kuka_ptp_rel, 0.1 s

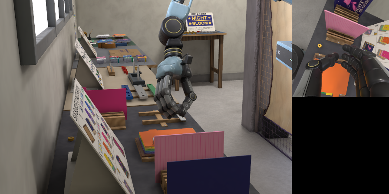R joints 4 47 39 110 12 21 -17, 590 426 173, -8 54 -84, 88 44 19, 7, tips 0 -16 175, 30 14 178, 0 14 178, -30 14 178. Torso joints 588. Camera 561 1594 526, 11 -96 -26, -99 -10 -2

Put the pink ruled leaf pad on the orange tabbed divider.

PTP_REL {A1 -3.27, A2 -0.52, A3 -0.94, A4 -1.51, A5 -4.68, A6 1.41, A7 0.60}
GRIP(6.4)
